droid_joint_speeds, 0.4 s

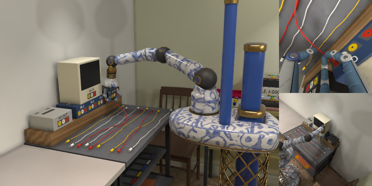R joints -142 -72 -116 58 -61 73 6, 683 -126 102, 11 1 -99, 98 14 11, 16, tips 0 -34 147, 9 2 143, -5 -1 143. Torso joints 544. Base. Camera -202 1466 608, 38 -89 -25, -92 -39 -2

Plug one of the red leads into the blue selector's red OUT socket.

[0.17, 0.10, 0.01, 0.34, -0.09, -0.34, 0.30, 0.99, 0.000, 0.000, 0.000, 0.000, 0.000, 0.000, 0.000, 0.000, 0.000, 0.000, 0.000, 0.000, 0.000]
